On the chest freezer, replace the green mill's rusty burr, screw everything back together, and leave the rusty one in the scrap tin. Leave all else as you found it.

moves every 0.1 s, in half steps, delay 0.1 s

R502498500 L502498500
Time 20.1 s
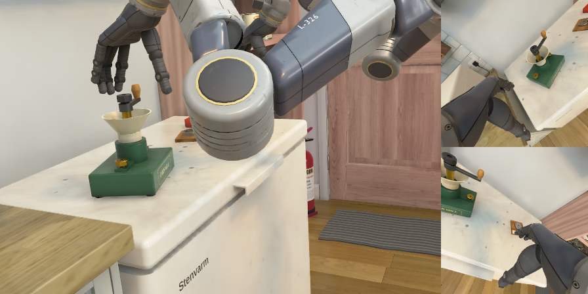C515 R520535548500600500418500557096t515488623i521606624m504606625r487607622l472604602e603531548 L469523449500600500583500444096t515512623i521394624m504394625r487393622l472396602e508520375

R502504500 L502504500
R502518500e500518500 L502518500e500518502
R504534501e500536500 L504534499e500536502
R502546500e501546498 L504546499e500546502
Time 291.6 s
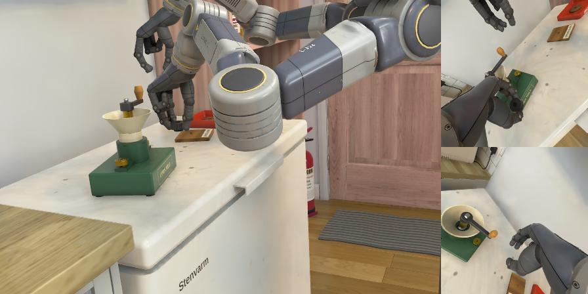C515 R464525541500600509401499513027t514526624i523568625m506568625r490540566l479539560e534509591 L478551496500600501577501436026t515474624i524434625m507433625r491459558l479460553e512526407

R515600527 L434426517500476500500
R514604523 L422442536498478500500r500499499l500499499
R513594519e535556516 L424460544498480500500
R512574516e530540513 L433472544500482502500
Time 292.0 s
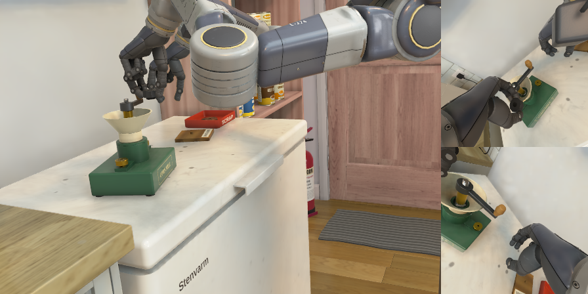C515 R468548550501600509401500513027t514526624i523568625m506568625r490540566l479539560e543524598 L463532499500600500588500453026t515474624i524434625m507433625r490458557l478459552e506512418

R509548510 L449492533500486502500
R505520503 L468516518500492502500
L484522508500496502500
L494512501
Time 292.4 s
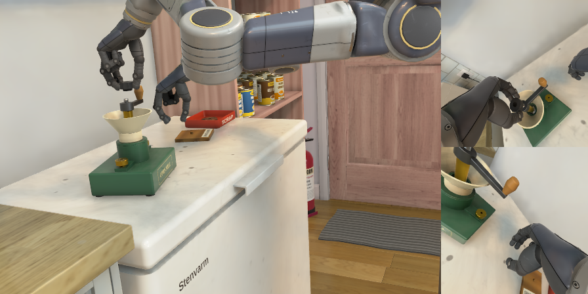C515 R470560553501600509401500513027t514526624i523568625m506568625r490540566l479539560e548530600 L451530507500600500593500462026t515474624i524434625m507433625r490458556l478458551e503508429

hold
hold
hold
hold
hold
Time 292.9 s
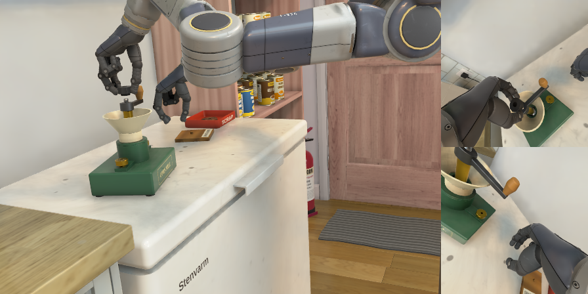C515 R470559552501600509401500513027t514526624i523568625m506568625r490540566l479539560e547530600 L450532508500600500593500463026t515474624i524434625m507433625r490458556l478458551e503509429

L503500497
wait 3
L501500498
L500506498
R501500498 L500510498
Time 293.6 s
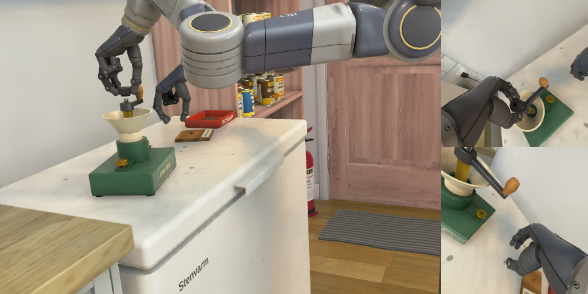C515 R470559552501600509401500513027t514526624i523568625m506568625r490540566l479539560e547530600 L450532507500600500593500463026t515474624i524434625m507433625r490458556l478458551e503509429

L501510498
L502508500500500500500
R502498500
hold
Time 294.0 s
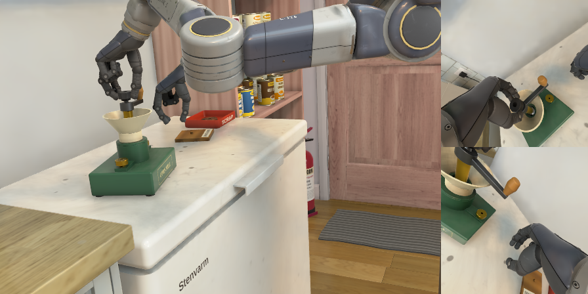C515 R470560552501600509401500513027t514526624i523568625m506568625r490540566l479539560e547530600 L450534507500600500593500463026t515474624i524434625m507433625r490458556l478458551e503511429

hold
Lt502490498i499505499m500504499r500499500
Lt500497500i500501500m500501500r500499500
Lt500501500i500499500m500499500r500501500
Lt500502500i500498500m500498500r500501500
Lt500503500i500496500m500496500
Lt500504500i500495500m500495500
Lt500507500i500492500m500492500r500502503l500501501
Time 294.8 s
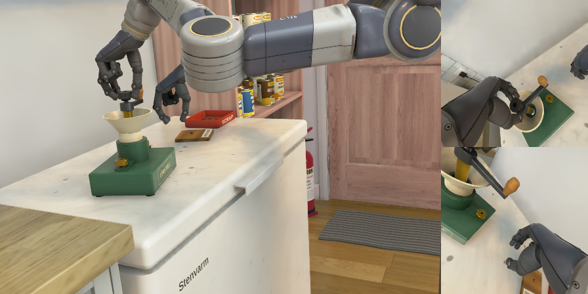C515 R470560552501600509401500513027t514526624i523568625m506568625r490540566l479539560e547530600 L450534507500600500593500463030t515477625i524432625m507432625r490458556l478458551e503511429

Li500493500r500501506l501502505
Lr500501505l500502504
Lm500498500r500500503l500501506
Lr500500502l500501504
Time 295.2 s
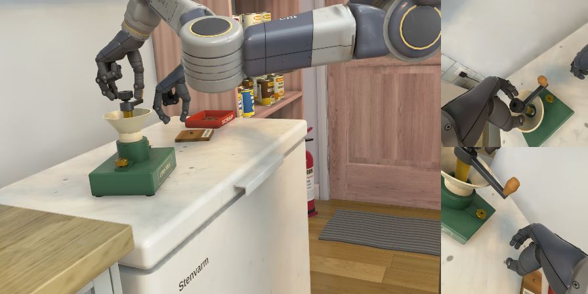C515 R470560552501600509401500513027t514526624i523568625m506568625r490540566l479539560e547530600 L450534507500600500593500463045t515484625i524423625m507423625r490460561l479460555e503511429

Lr500500502l501501504
Lr500500502l501500502
Lr500500502
Lr500500502
L503500497
L499498496
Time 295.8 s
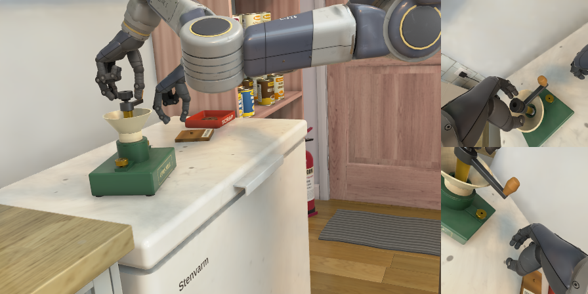C515 R470560552501600509401500513027t514526624i523568625m506568625r490540566l479539560e547530600 L450534507500600500593500463047t515484625i524423625m507422625r490460565l479461560e503511429

L476494487e499488502
L454490483
L449494494
L456498513
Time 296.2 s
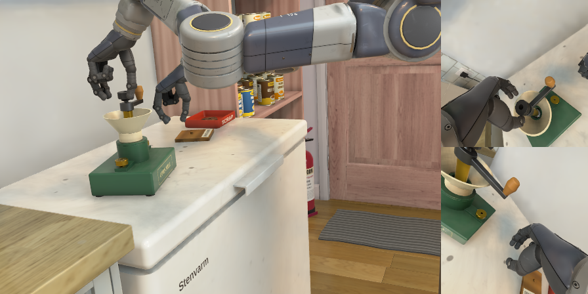C515 R470560552501600509401500513027t514526624i523568625m506568625r490540566l479539560e547530600 L446534506500600500593500463047t515485625i524423625m507422625r490460566l479461560e503509429

L471498534t501496499
L493498547
L520498547t504497500
L542500535t505501501
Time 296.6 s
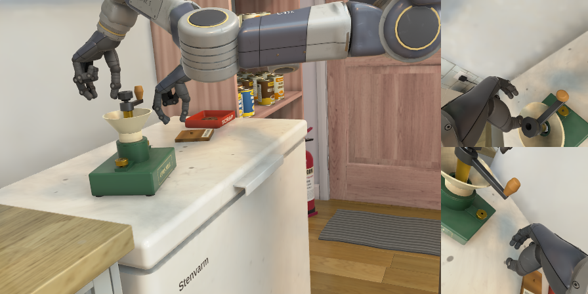C515 R469560552501600509401500513027t514526624i523568625m506568625r490540566l479539560e547530600 L437534511500600500593500463044t511482623i524423625m507422625r490460566l479461560e502508438

L551500508t505504501
L549500483t503506501e502504467
L532500461t500505500
L511500452t498503500
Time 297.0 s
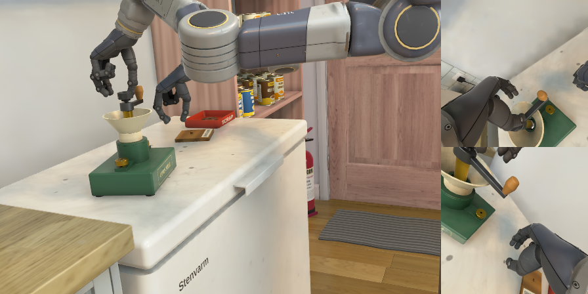C515 R470560553501600509401500513027t514526624i523568625m506568625r490540566l479539560e547530600 L446534514500600500593500463045t518482624i524423625m507422625r490460566l479461560e502508436

L487500456
L467500469t496500500
L458500490t496498500
L458500513t497495500
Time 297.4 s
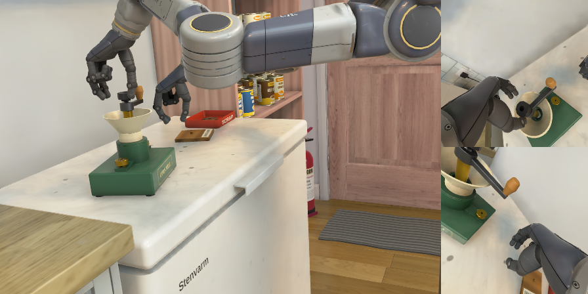C515 R470560552501600509401500513027t514526624i523568625m506568625r490540566l479539560e547530600 L444534505500600500593500463051t516488624i524423625m507422625r490460566l479461560e503510430

L474498535t499495500
L493498547t501495500
L519498545t504496500
L541498533e499496511
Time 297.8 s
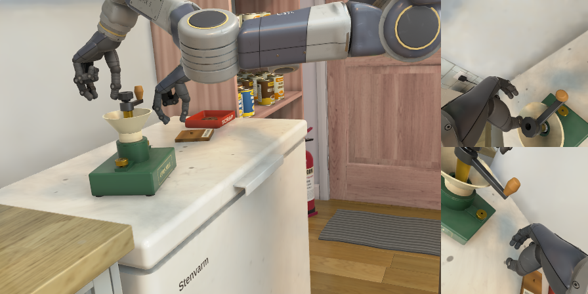C515 R469560552501600509401500513027t514526624i523568625m506568625r490540566l479539560e547530600 L437534511500600500593500463045t510482624i524423625m507422625r490460566l479461560e502508438

L551500508t505504501e499498488
L549500483t503507501
L532500461t501507501
L511500452t499506500
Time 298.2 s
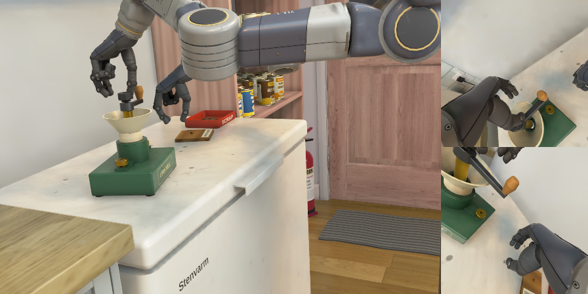C515 R470560553501600509401500513027t514526624i523568625m506568625r490540566l479539560e547531600 L446534514500600500593500463042t517480624i524423625m507422625r490460566l479461560e502508436

L486500454t497505500
L468500465t496502499
L458500490t495499499
L458500513t497497500
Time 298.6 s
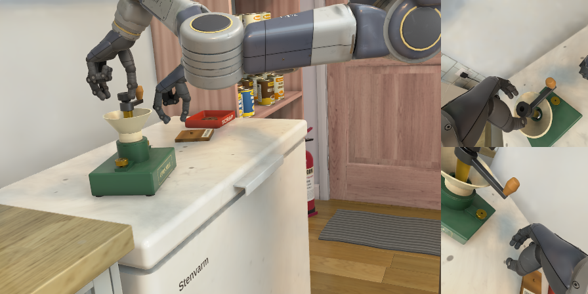C515 R470559552501600509401500513027t514526624i523568625m506568625r490540566l479539560e547531600 L444534505500600500593500463052t517489625i524423625m507422625r490460566l479461560e503510430

L474500535t499495500
L493498545t501494500
L519498545t504495500e497490530
L542498535t506499501
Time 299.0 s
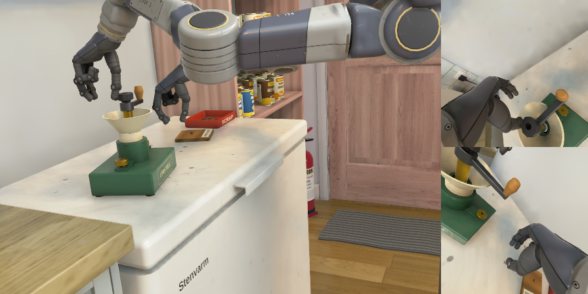C515 R469560552501600509401500513027t514526624i523568625m506568625r490540566l479539560e547531600 L437534510500600500593500463046t509483624i524423625m507422625r490460566l479461560e502508438

L552500512t506504501
L550502485t504507501
L532500461t501507501
L510500450t500506500
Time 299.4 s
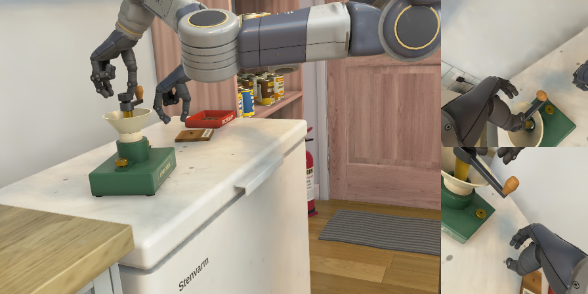C515 R470560553501600509401500513027t514526624i523568625m506568625r490540566l479539560e547530600 L446534514500600500593500463043t517480624i524423625m507422625r490460566l479461560e502509436

L486500454t498504500
L469500467
L459500492t496499500
L458500515t497496500e496484532
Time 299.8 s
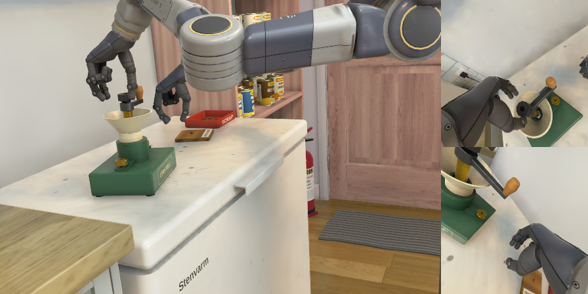C515 R470560552501600509401500513027t514526624i523568625m506568625r490540566l479539560e547530600 L444534505500600500593500463052t518489625i524423625m507422625r490460566l479461560e503510430

L474498535t498494500e495484545
L495498547t501494500e495490547
L520498547t504495500
L540498535t507499500
